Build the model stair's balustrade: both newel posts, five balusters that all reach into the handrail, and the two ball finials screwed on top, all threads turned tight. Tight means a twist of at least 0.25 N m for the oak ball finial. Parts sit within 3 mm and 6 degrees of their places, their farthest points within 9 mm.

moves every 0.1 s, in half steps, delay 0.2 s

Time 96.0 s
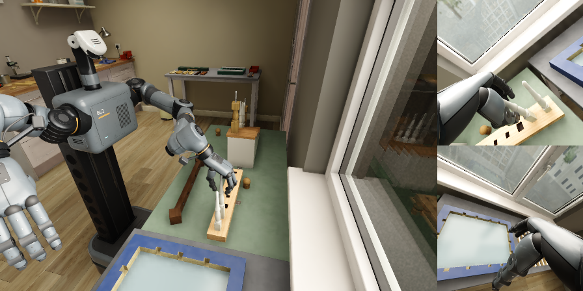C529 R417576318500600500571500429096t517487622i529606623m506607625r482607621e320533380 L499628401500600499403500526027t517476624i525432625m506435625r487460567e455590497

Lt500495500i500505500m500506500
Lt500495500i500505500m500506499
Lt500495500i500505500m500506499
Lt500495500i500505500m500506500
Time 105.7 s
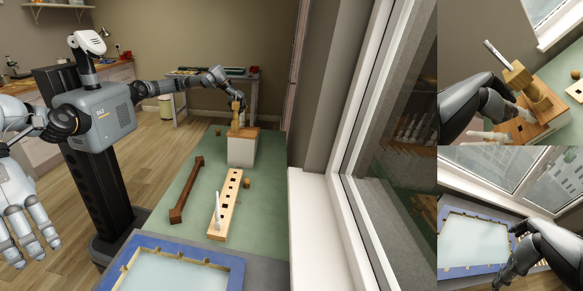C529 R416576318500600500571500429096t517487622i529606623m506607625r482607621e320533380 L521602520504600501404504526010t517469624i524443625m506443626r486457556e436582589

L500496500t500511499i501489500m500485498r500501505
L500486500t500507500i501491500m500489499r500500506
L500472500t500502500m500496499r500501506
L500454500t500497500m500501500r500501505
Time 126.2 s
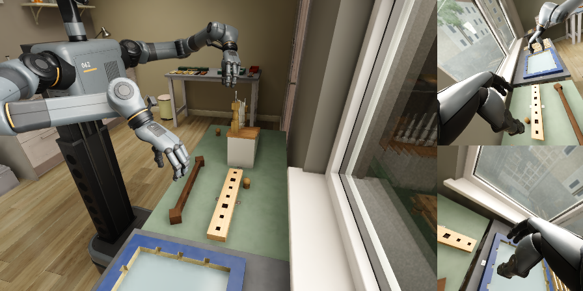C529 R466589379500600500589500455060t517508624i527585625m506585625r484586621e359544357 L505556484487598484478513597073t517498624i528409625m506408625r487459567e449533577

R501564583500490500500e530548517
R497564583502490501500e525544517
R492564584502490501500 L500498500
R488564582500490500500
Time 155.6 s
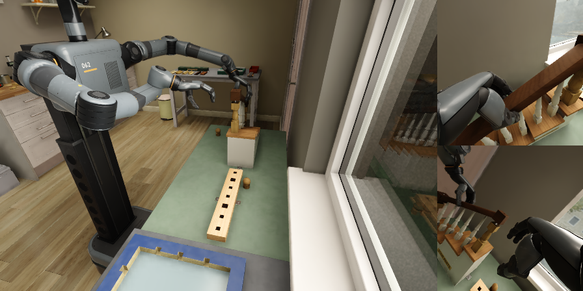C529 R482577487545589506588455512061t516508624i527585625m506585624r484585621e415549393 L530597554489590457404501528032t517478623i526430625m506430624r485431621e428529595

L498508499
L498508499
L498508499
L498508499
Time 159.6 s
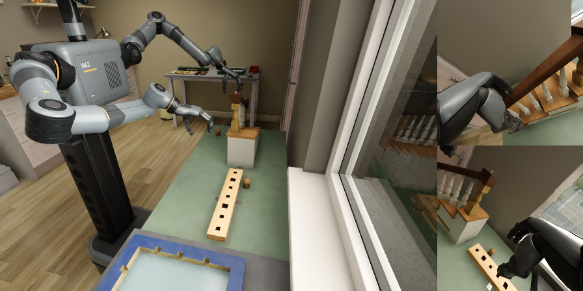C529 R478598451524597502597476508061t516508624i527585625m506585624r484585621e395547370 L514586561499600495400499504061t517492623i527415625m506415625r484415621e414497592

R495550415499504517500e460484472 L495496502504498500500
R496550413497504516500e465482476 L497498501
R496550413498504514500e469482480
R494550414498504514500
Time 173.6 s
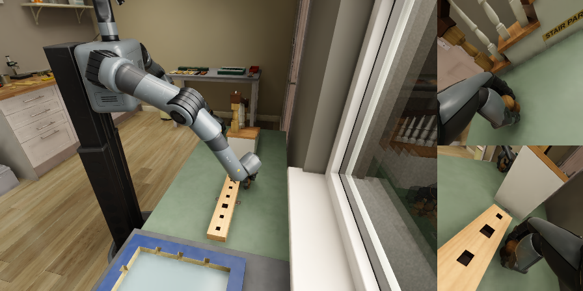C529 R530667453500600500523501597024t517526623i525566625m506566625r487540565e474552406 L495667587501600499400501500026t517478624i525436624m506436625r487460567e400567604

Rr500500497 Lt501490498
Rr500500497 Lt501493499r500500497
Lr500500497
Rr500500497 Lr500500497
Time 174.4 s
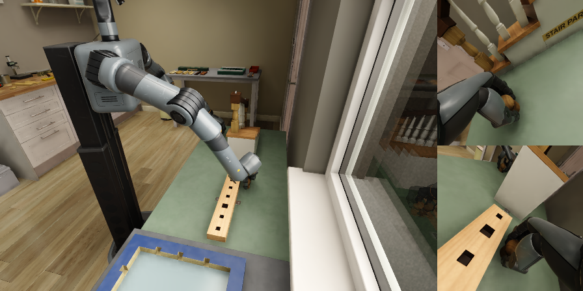C529 R530667453500600500523501597024t517525623i525566625m506566625r487540558e474552406 L495667587501600499400501500023t517475624i525437625m506435624r487460560e400567604

R500492500 L500492500
R500480500r500501499 L502480501r500499499
R500462500 L502466501e506466516
R498442504500504500500 L504448502
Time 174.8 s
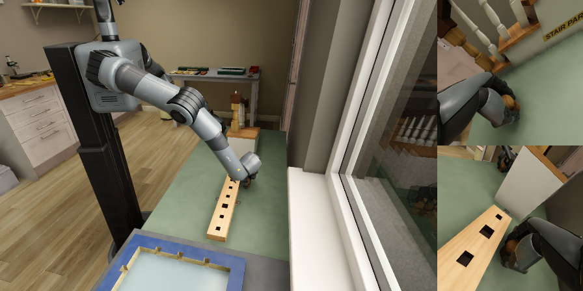C529 R530665453500600500523501597024t517525623i525566625m506566625r487541557e474550405 L495665587501600499400501500024t517476624i525437625m506435624r487458558e400565605

R499424508499508497500 L509430504
R497410516498512495500 L519418506
R496398524499516493500 L528408510
R494394528499522493500 L534402512
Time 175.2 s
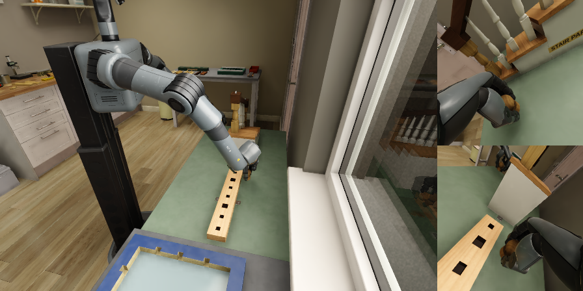C529 R530650455502600499528501596024t517525623i525566625m506566625r487542557e475536399 L497651588501600499400501500024t517476624i525437625m506435624r487458557e402553610

R495394531499524493500 L537402516
R495394533497524492500 L541402516
R495396533497524492500 L541404516
R495396533497524492500 L541404516
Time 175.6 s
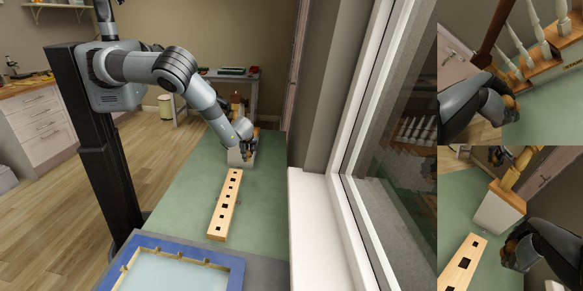C529 R529627461508600496545500590024t517525623i525566625m506566625r487542557e471519392 L506630591501600499400501500023t517476624i525437625m506435624r487458557e406537612

R495396533497524492500 L541406516
R495396533497526492500 L545410511
R495396531498526490500e479436508 L554418506
R497394532498524490500e478454499 L567430501
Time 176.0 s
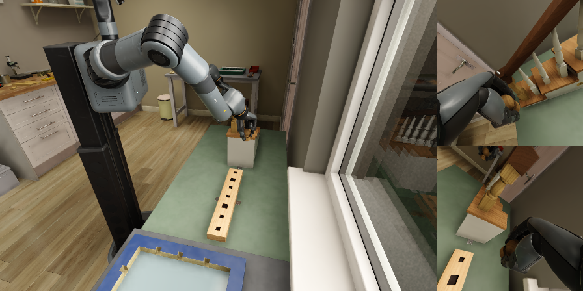C529 R529604468514599492561498579024t517525623i525566625m506566625r487542557e467503393 L515611594500600499400500500023t517476624i525437625m506435624r487458557e409527612

R497396532497524492500e480462500 L579442495
R495402537498526495500 L583456490
R492410544499526497500 L575472489e564520484
R487422555504526502500 L558490492500500500500t500491498i500505499r500499499
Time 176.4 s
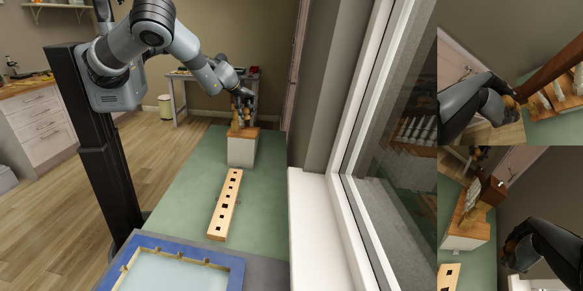C529 R528581475518598488575495566024t517525623i525566625m506566625r487542557e463494394 L531598593500600499400500500023t517476624i525437625m506435624r487458557e420530610

R481432568508528508500 L538502497t500492498i500504499
R477440577510530511500e506462561 L518510499
R475446583514532513500e506466566 L506510501t501493499
R477456577514530513500e508476562 L502508501
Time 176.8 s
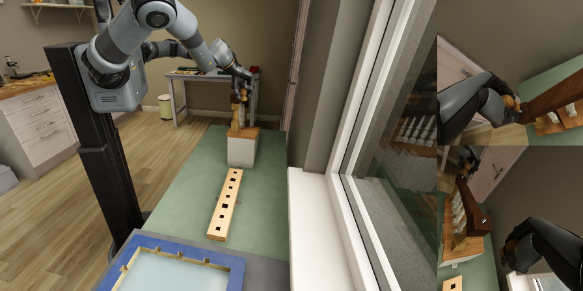C529 R525566489511599490587495549024t517525623i525566625m506566625r487542557e463485404 L540597592500600499400500500023t516475624i525437625m506435624r486457556e428534607

R479468567512524512500e507484553 L500504500
R484482552509518508500
R489496535507514505500
R496506520506508502500
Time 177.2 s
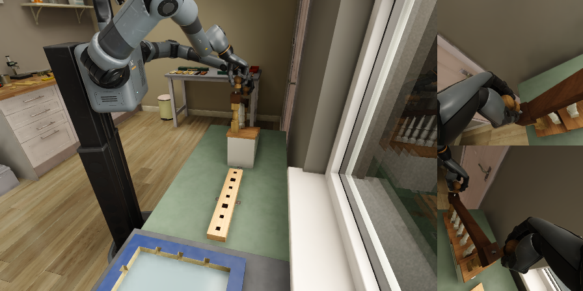C529 R520559506501600499595499530024t517525623i525566625m506566625r487542557e465481416 L540599592500600499400500500024t516476624i525437625m506435624r486457556e428534607

R498512506
R500508500
hold
hold
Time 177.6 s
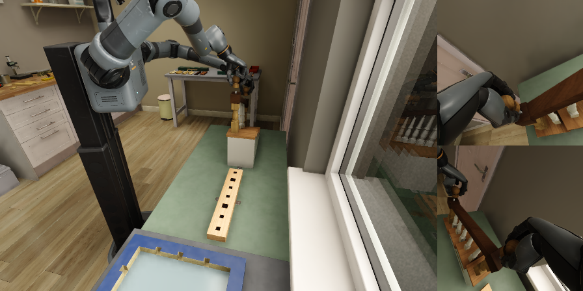C529 R519561507500600501596500528024t517525623i525566625m506566625r487542557e466482418 L540599592500600499400500500024t516476624i525437625m506435624r486457556e428534607

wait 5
R499506497 L497504501
R499514497 L497508501
R500516496 L498512499
R502514496 L500514500
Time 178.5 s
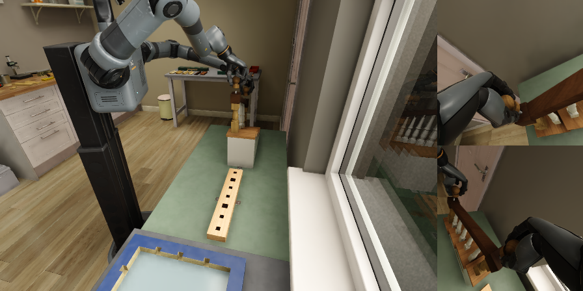C529 R519562507500600500596499528024t517525623i525566625m506566625r487542557e466482418 L540599592500600499400500500024t516476624i525437625m506435624r486457556e428534607

R501508498 L500514500
L498510499
Rt500510498i500494498r500501500
hold
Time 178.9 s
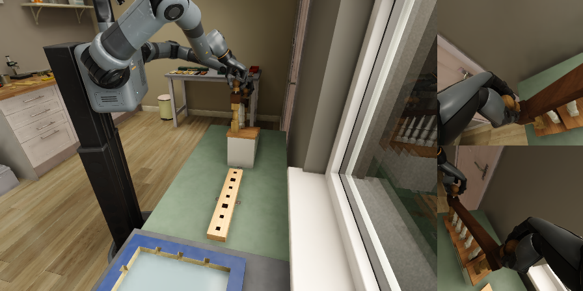C529 R520564507500600501596500528024t517525623i525566625m506566625r487542557e467483418 L540602592500600499400500500024t516476624i525437625m506435624r486457556e428536606

hold
L500500500
hold
hold
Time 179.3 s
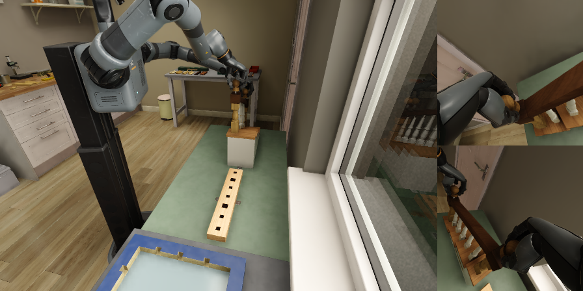C529 R519564507500600501596499528024t516525623i525565624m506566624r486543557e467483418 L540603592500600499400500500024t516476624i525437625m506435624r486457556e428536606

hold
R500498500 L501498498
hold
R500500500 L501502498
R500504500 L500506500
R500508500 L500508500
R500508500 L500506500
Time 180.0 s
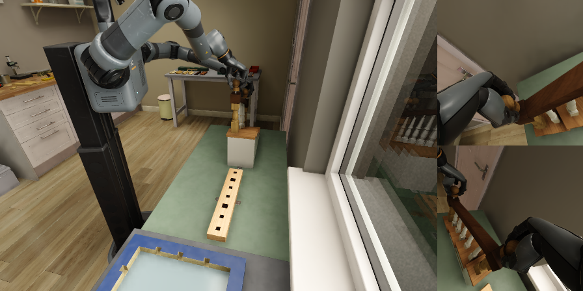C529 R520565507500600501596499528024t516525623i525565624m506566624r486543557e467483418 L540603592500600499400500500024t516476624i525437625m506435624r486457556e429536606

R500506500 L500506500
R498506499 L500506500
R498506499 L500506500
R500506500 L500506500
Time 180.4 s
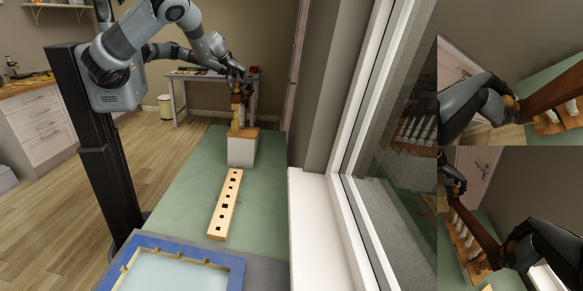C529 R520566507500600500596499528024t516525623i525565624m506566624r486543557e468484418 L540604592500600499400500500024t516476624i525437625m506435624r486457556e429537606

hold
hold
hold
hold
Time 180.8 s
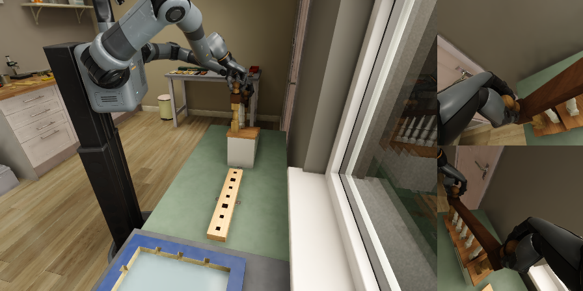C529 R519567507500600501596499528024t516525624i525565624m506565624r486543557e468485418 L540605592500600499400500500023t516476624i525437624m506435624r486457556e429537606

hold
R500500500499498502500t501505499i500498499m500497499 L500500500501498503500t501496499i500502499m500502499
R500500500498494504500t499500500i500499500m500499500 L500500500501494503500t499500500i500501500m500501500
R500498500495484507500t500499500i500501500m500501500e496496498 L500498500499486506500t500501500i500499500m500499500
R500496500492472509500t500499500i500502500m500502500 L500496500500474511500t500502500i500498500m500498500
R499492502487452516500t500498500i500502500m500503500 L500492500498454521500t501502500i500497500m500497500
R501488503480432522500t500497500i500503500m500503500 L502486501496438529500t500503500i500497500m500497500
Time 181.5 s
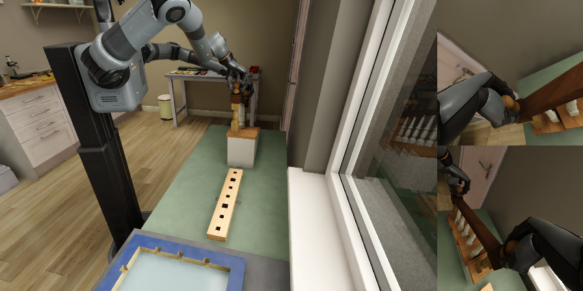C529 R519567507497600498593504536027t516523624i525567624m506566625r486543557e468484418 L540605592496600499400496492026t516477624i525436625m506434625r486457556e431538605

R502486505473418523500t500492500i501508500m500509500r500499504e530544515 L504484502492424534500t500507500i501490500m500492500r500502504
R502488505464410522500t500490500i501512500m500512500r500499505e538554534 L503486503486414537500t500511500i501485500m500488500r500503506
R499490506463402515500i501510500r500499505e532546551 L502488505480408535500t500508500i501488500r500502507
R494490508468398508500r500499505e521534553 L501492507477406527500t500504500r500501506
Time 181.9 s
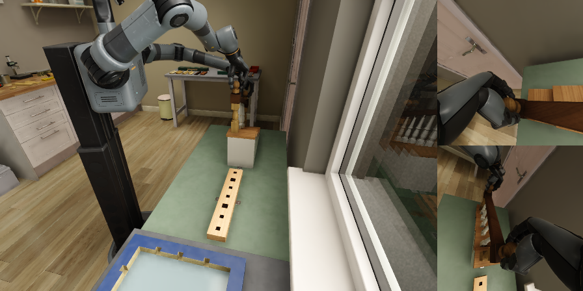C529 R519564507488595472555530578042t516516624i526575624m506576625r487542560e473492421 L540602593476596484425471441042t516484624i526426625m506425625r487459560e443538598

R489492504478396501500r500499504e515528537 L495494507481404518500r500500504
R489496500488396497500t501500500i500501500r500499504e511524516 L491494505489402510500
R492498494494394498500e510526502 L491496500494400504500r500500501
R493500491498394499500e509524495 L492500499497398501500r500500501
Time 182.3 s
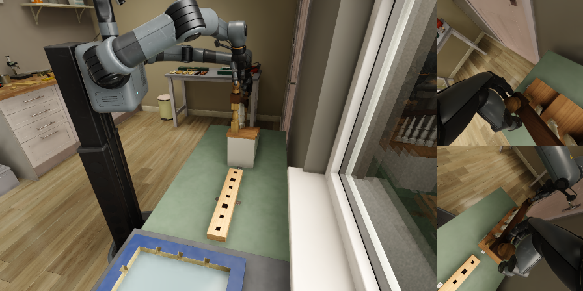C529 R519562507510589455496546589052t516512624i527580624m506581625r487541565e477499429 L540601594481589458477454414052t516488624i527420625m506419625r487460566e452539590

R496500489500394500500e508522492 L492504499500398500500
R497500492501394498500e507520494 L492506499502400501500
R499500493501394498500 L492506499500416500500
R499500493500394500500e505518498 L494502498500440500500
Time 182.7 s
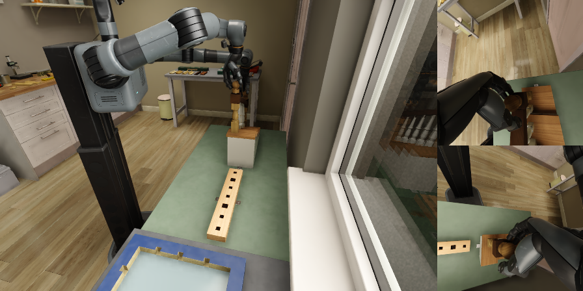C529 R519562506540588475434547559052t517513624i527581624m506581625r487540567e478504427 L539601593516588455542453423052t516488624i527420625m506419625r487460567e452541590

R500500491498392499500 L498500499499466502500
R504502491498392499500e504512502 L501502498499486502500
R506504492500396500500e501506498 L501502498
R507506494500398500500e500502500
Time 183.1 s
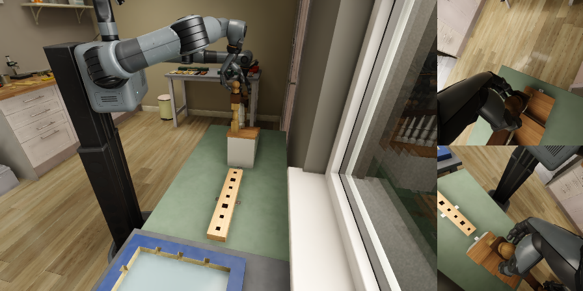C529 R518562506546588511412547494052t517513624i527581624m506581625r487540567e480507427 L539601593531588464569453445052t516488624i527420625m506419625r487460567e452542590

R504506495500412500500e500502500
R503502497500436500500
R503500499501464498500
R500500500501486498500
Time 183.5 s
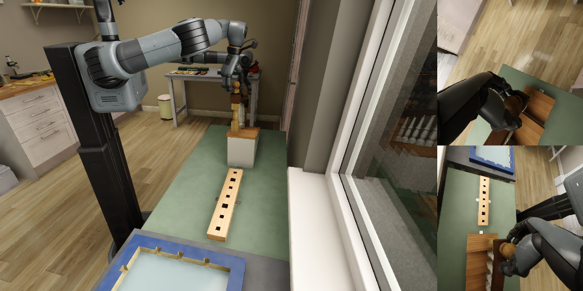C529 R519563506526588539438547436052t517513624i527581624m506581625r487540567e480508427 L539602593531588464569453445052t516488624i527420625m506419625r487460567e452542590

hold
R500500500500500500500
hold
hold
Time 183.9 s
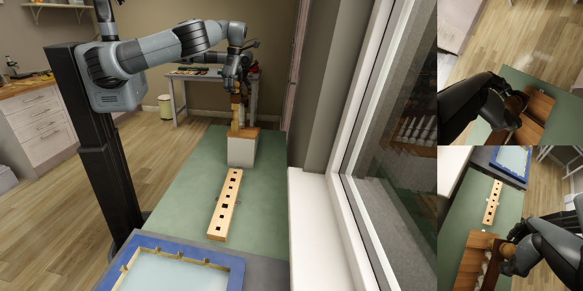C529 R519564506524588541443547433052t517513624i527581624m506581625r487540567e480508426 L539602593531588464569453445052t516488624i527420625m506419625r487460567e452542590

hold
R498500499498502499500t500504500i500497500m500496500 L502498505t501497500i500503500m500504500
R497500501498504499500t500505500i500495500m500495500 L504496511503502499500t501495500i500505500m500505500
Rt500505500m500495500 Lm500505500
Rt500504500i500496500m500495500 L501498503500502500500t500496500i500505500m500505500
Rt500504500i500496500m500495500 Lt500496500i500505500m500505500
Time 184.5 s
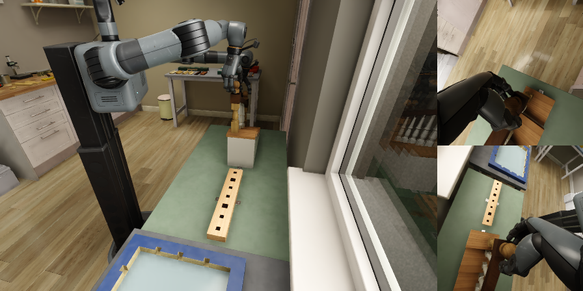C529 R519564506525588540442547433045t517516624i526577624m506577625r487540567e480508427 L540601595531588465568453444046t517485624i526423625m506423625r487460567e452541589

Rt500504500i500496500m500495500 L500498500500502500500t500496500i500505500m500505500
R498500499500502500500t500504500i500496500m500495500 Lt500495500i500505500m500505500
R498500499500506500500t500504500i500496500m500495500 L500500500500506500500t500495500i500505500m500505500
R497500501500520500500t499500500i500496500m500500499 L500500500500522500500t500494500i500505500m500505500
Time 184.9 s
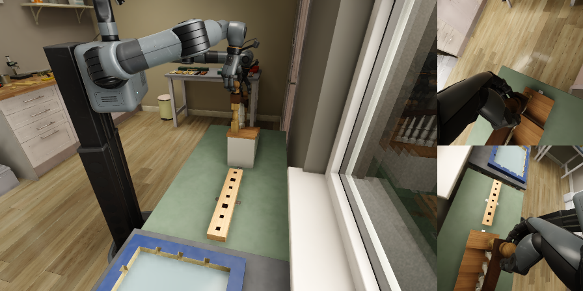C529 R519564506525588540442547433035t517521624i526573624m506571625r487540567e480508427 L540601595531588464568453443035t517480624i526429625m506429625r487460567e452541589

R497500503500542500500t500503499i500500501m500498499 L504500502500542500500t500499499i500505500m500500499
R496500505500574500500t501509498i500498499m500496498r500500498e499492502 L507500503500572500500i500505500m500500499e501490503
R495500507501600503500t502513498i500497499m500494499r500500497 L508500501501600498500i499505500e500488504
R497500507501610503500i500496499 L509500500501612498500i499506500e498492504
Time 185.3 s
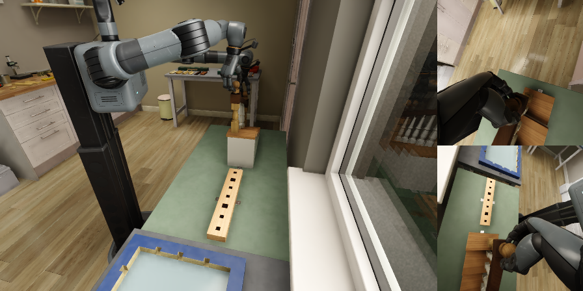C529 R519564506534588533428547449033t516521624i526571625m506570624r487540567e480508427 L540601595521588458553454429030t517479624i525434625m506431625r487460567e453540589

R497500507500614500500i500496499m500493498r500500497 L510502498500614500500i500501500e503494499
R499502508500614500500t501511498i500495499m500492498r500500497 L509502495500614500500t500492499i500503498m500503499r500500499
R500502509500614500500t502513497m500491497e494480504 L507500494500614500500t500486498i500505498m500506499r500500497
R503500508500614500500t502515496i500495499r500500497e491476505 L505502493501614498500t500483497i499507498m500508498
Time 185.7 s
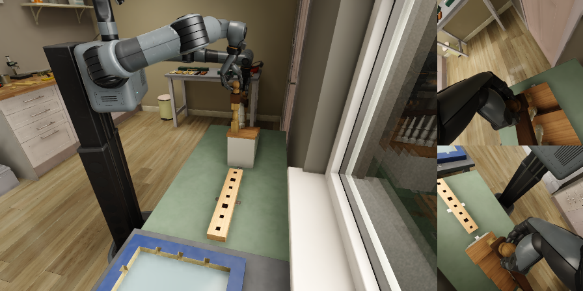C529 R518564506547588493416547527031t517523624i526570624m506570625r487541562e479504428 L541601594479588458475453415029t518479623i525437625m506430624r487460567e453539589

R503502508500614500500t502516496i500495499m500491497 L503502493501614498500r500500497
R506502507500614500500m500490497r500501497e489474504 L501502492500614500500i499508498m500509497r500500497
R507502505500616500500e488468508 L501502494499614502500r500500497
R509502504500614500500e486468507 L500502496500614500500t500484496r500500497
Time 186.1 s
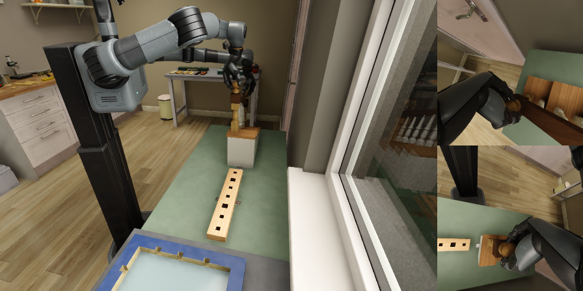C529 R518564507526588460465547581030t517523623i526569624m506570625r487541559e477499430 L541601593455588488420454463027t518478624i525438625m506431625r487460563e453539589

R510502502500614500500r500501498e487470510 L497502497500614500500
R509502500497614501500e486470513 L493502497499614502500r500499497
R508502497497614501500e485470515 L492502499499614502500
R507504494497614501500 L491502500500614500500
